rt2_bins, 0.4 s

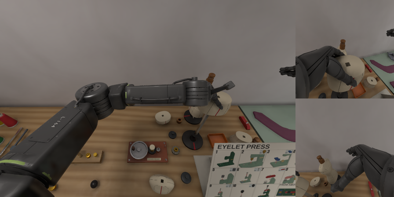R 542 -501 440, 12 80 -59, 99 -14 0, 81, tips 13 -19 99, 17 97 100, 3 98 100, -11 99 98, -24 96 80. L 486 -240 372, 2 -73 -68, -100 -5 2, 75, tips 12 7 104, 17 -80 106, 3 -82 105, -11 -83 102, -23 -79 90. Base. Camera 134 3 720, 69 6 -73, 8 -100 0

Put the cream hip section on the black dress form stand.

0 128 128 128 128 128 128 0 128 128 128 128 128 128 128 128 128 128 128 128 128 128 128 128 128 91 128 128 128 65 131 125 128 129 131 128 127 127 128 127 125 127 127 126 128 128 128 128
